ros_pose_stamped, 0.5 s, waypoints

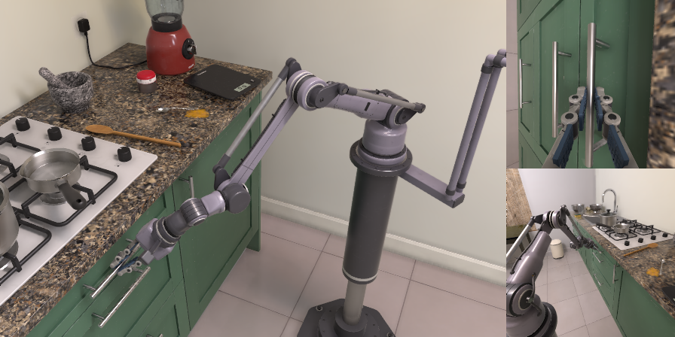R 724 -150 42, 63 -42 -65, 32 -62 71, 11. Camera 980 680 929, -49 -63 -60, -79 62 0
pose: {position: {x: 0.7241, y: -0.1505, z: 0.0423}, orientation: {x: 0.864, y: 0.282, z: 0.256, w: 0.330}}
gripper: {position: 0.0113}

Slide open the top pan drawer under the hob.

pose: {position: {x: 0.7048, y: -0.1131, z: 0.0433}, orientation: {x: 0.862, y: 0.282, z: 0.258, w: 0.332}}
gripper: {position: 0.0004}
